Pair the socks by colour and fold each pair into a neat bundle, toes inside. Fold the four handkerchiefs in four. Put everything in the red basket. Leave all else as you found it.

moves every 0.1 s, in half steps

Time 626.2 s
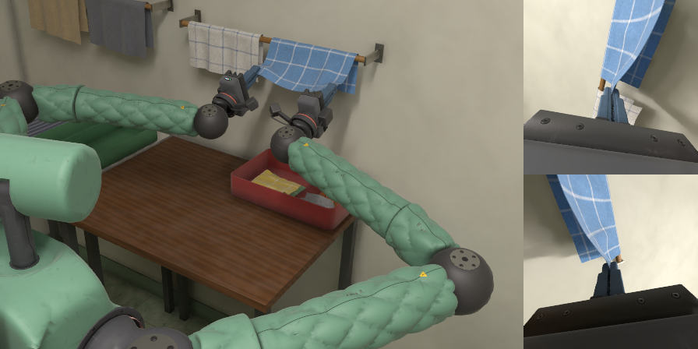C529 R541634597552466578481406471002e584668451 L494634629552466578519594529002e340648596

R482480468477500516500 L479480468477500516500
R479480468476500515500 L479480468476500515500
R479484468476500515500 L481482467476500515500
R482486471479500515500 L482486471477500516500
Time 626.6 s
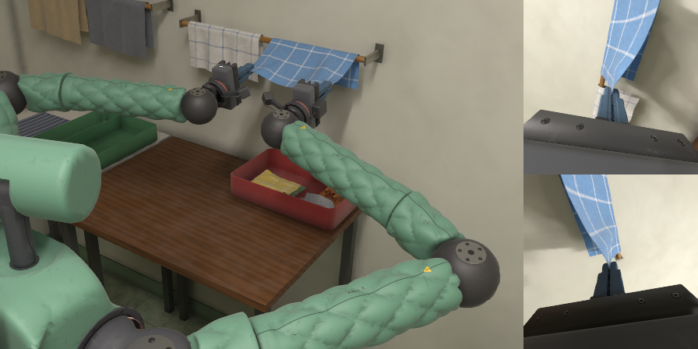C529 R537631591554485583492401487002e584662448 L490631623555485582508599512002e335641593

R482486471477500516500 L482486471479500515500e491464487
R482486471476500515500 L482486471478500514500
R483484470476500515500e494468499 L483484470476500515500
R483488470479500515500e494470499 L483486470477500516500
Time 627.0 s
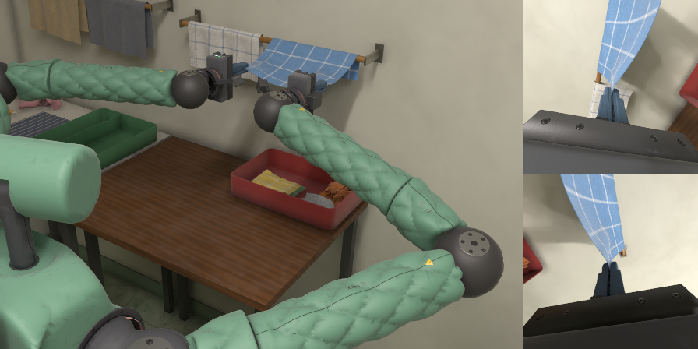C529 R534629585555504583502400504002e584655447 L486629617555504583498600496002e331634590

R482486471479500515500 L483486470477500516500
R483490473476500515500 L483490473479500515500
R483492473476500515500 L483492473478500514500
R483496473477500516500 L483496473476500515500
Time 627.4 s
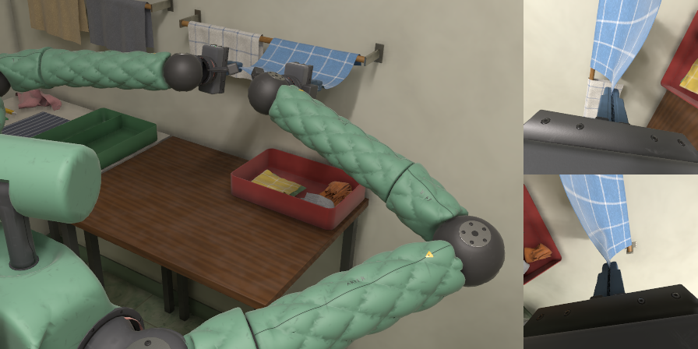C529 R530628580553524581513403520002e583649446 L482628612554523581488597481002e329628587

R483496473479500515500 L484498472477500516500
R484500472476500515500 L484500472477500516500
R484502472476500515500 L483502473477500516500e505482494
R484504475479500515500 L484504475476500515500e508482494
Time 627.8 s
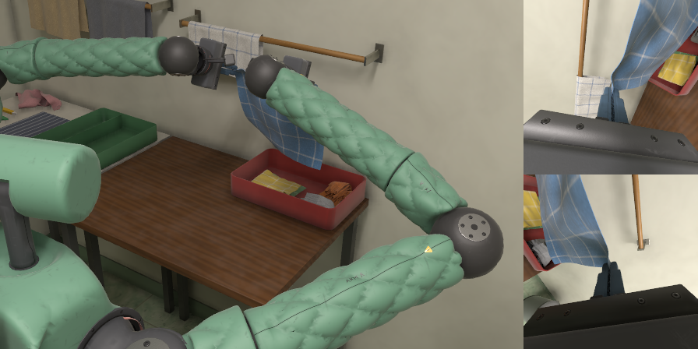C529 R527628575550542576523409535002e582645447 L479628607550542576476591465002e328623585

R485504476479502515500 L485504476478500514500
R487504475476502515500 L487504475478500514500
R487504475476500515500 L485504476477500516500
R484504475477500516500 L486504473477500516500
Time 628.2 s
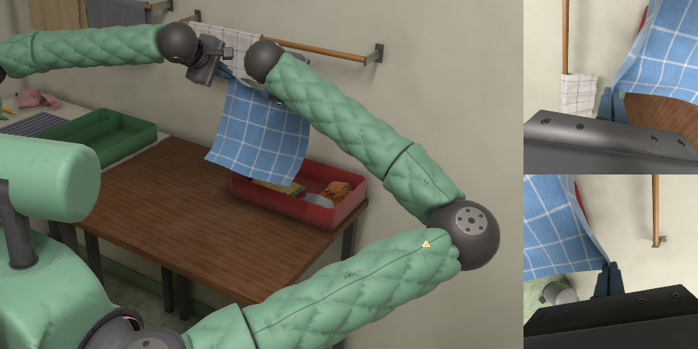C529 R524630570545559567532419549002e580643448 L476630602545559567467581451002e329620584

R486504473479500515500 L486504473479500515500
R484506472478500514500e493492510 L484504472479500515500
R483506470476500515500 L483504470476500515500
R481506467477500516500 L481504467476500515500
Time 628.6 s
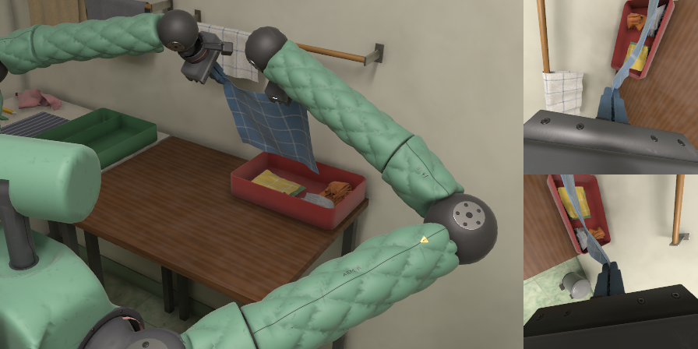C529 R521631566539571558539430560002e579640450 L473631597539571558460570441002e330618584

R481508464477500516500e496488498 L481508464477498516500e517492500
R485512459478500514500e499472481 L485514459477500516500e520492500
R489514454478500514500e500466473 L489516454477500516500e522496504
R488520449477500516500e502474472 L489520451476500515500e524502505
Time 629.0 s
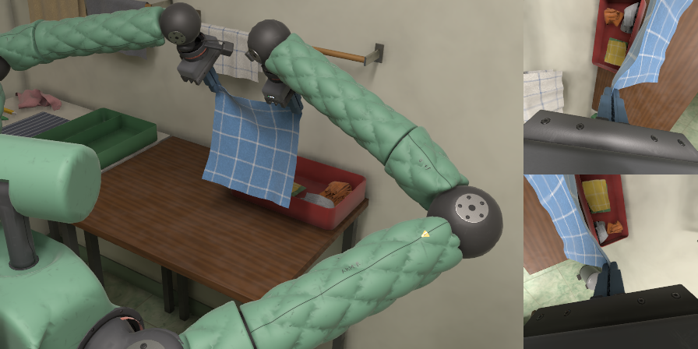C529 R517635557530585544547447571002e579634446 L470635588529585544453552429002e332616583

R489524451477500516500e505490476 L489522451479500515500
R491524450477500516500e505492476 L491524450479500515500
R490524448476500515500e505488476 L490524448479500515500
R487522445478500514500e505490476 L489524447478500514500
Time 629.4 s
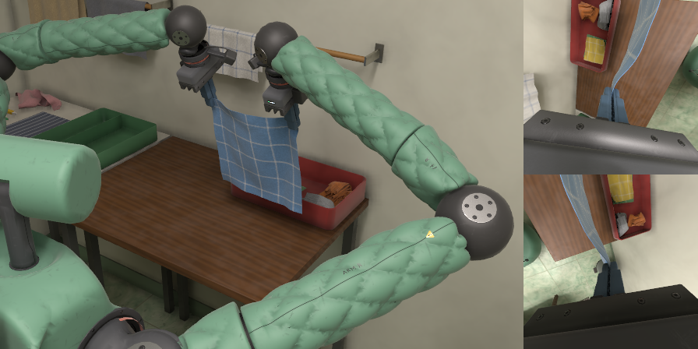C529 R515640547520593529552465578002e580630439 L468640578520593530448536422002e335616583

R489518447482500513500e506492474 L487518448481500511500
R488518449485500511500e504486468 L488518449483500510500
R488516449487500509500e506494474 L488516449487500509500
R488516449486500508500e509508481 L488516449487500509500
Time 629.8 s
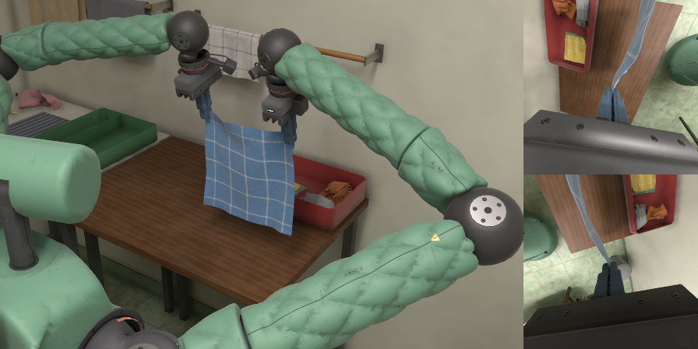C529 R513644538514597521553475581002e581627432 L465644569514597520446525419002e337616584

R490518448487500509500e509516486 L489516447489500508500
R490518448489500508500 L490518448489500508500
R489516447489500508500 L489516447489500508500
R486516446486500508500 L489516447486500508500
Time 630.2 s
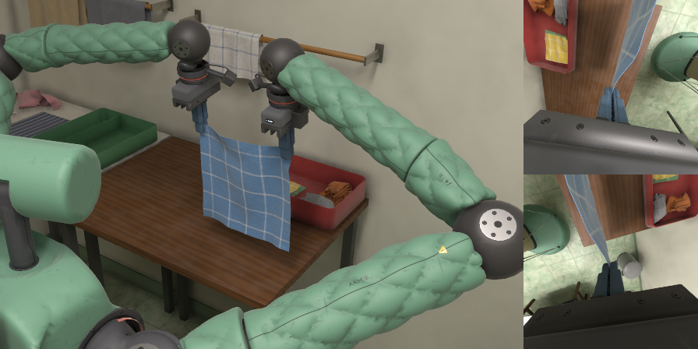C529 R511649526507599511555487583002e583630427 L463648557507599512445514418002e339616584

R487516448486500508500 L489516447486500508500
R491510457490500507500 L488514457490500507500
R493506466494500505500 L491508467494500505500
R494502482 L494502482
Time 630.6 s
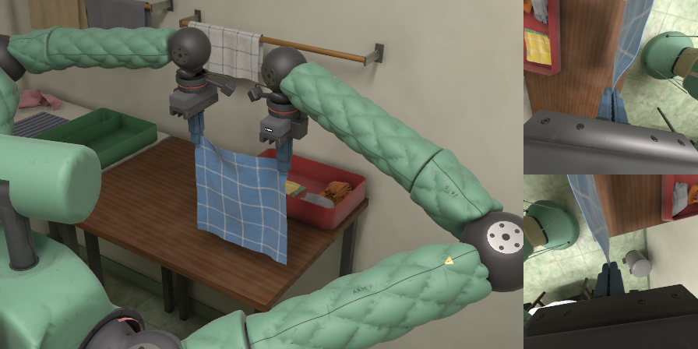C529 R510651518503600505555494583002e585632423 L462651550503600505445506417002e341616585

hold
R497498500 L499498498498500501500
hold
hold
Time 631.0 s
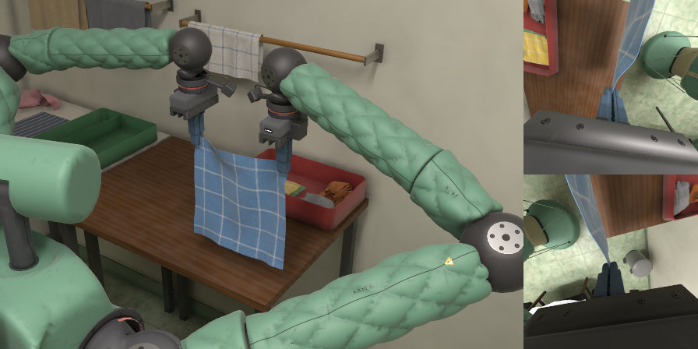C529 R510651518503600505555494583002e585632423 L462652549502600504445505417002e342616585

hold
hold
hold
hold
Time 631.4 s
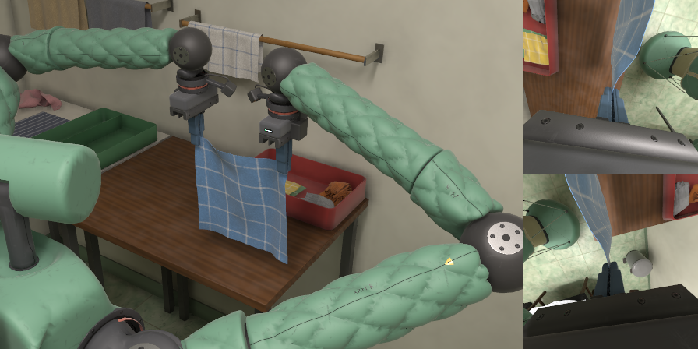C529 R510651518503600505555494583002e585632423 L462651549502600504445505417002e342616585

hold
hold
hold
hold
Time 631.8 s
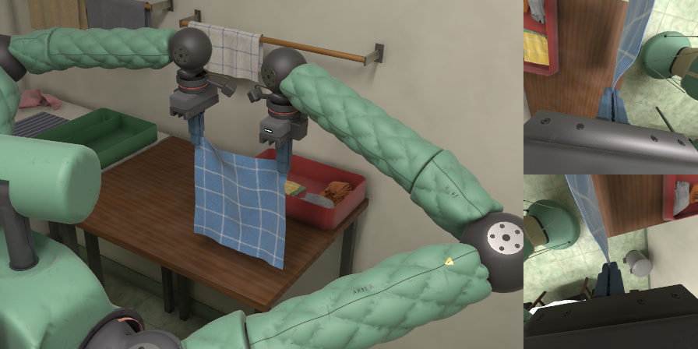C529 R510651518503600505555494583002e585632423 L462651549502600504445505417002e342616585

hold
hold
hold
R493502487498500501500 L493500487e503500500
